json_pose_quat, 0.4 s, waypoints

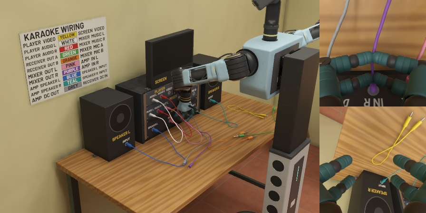R 291 -487 191, 26 15 -95, -50 87 0, 57, tips 19 -37 119, 19 37 119, -19 37 119, -19 -37 119. L 487 47 42, 5 -1 -100, 4 100 -1, 0, tips 19 6 109, 19 -6 109, -19 -7 108, -19 7 109. Base. Camera -711 1559 1015, 61 -67 -41, -74 -67 -1
{"right": {"position": [0.291, -0.487, 0.191], "rotation": [0.149, -0.256, 0.954, 0.041], "gripper": 0.057, "thumb": [0.019, -0.037, 0.119], "index": [0.019, 0.037, 0.119], "middle": [-0.019, 0.037, 0.119], "ring": [-0.019, -0.037, 0.119]}, "left": {"position": [0.487, 0.047, 0.042], "rotation": [0.026, 0.021, 0.999, -0.003], "gripper": 0.000, "thumb": [0.019, 0.006, 0.109], "index": [0.019, -0.006, 0.109], "middle": [-0.019, -0.007, 0.108], "ring": [-0.019, 0.007, 0.109]}, "base": [0.000, 0.000, 0.000]}

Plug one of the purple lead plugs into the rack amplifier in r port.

{"right": {"index": [0.019, 0.036, 0.118]}, "left": {"position": [0.467, 0.050, 0.062], "rotation": [0.024, 0.001, 1.000, -0.001], "gripper": 0.033, "thumb": [0.019, 0.025, 0.109], "index": [0.019, -0.025, 0.109], "middle": [-0.019, -0.025, 0.109], "ring": [-0.019, 0.026, 0.109]}}
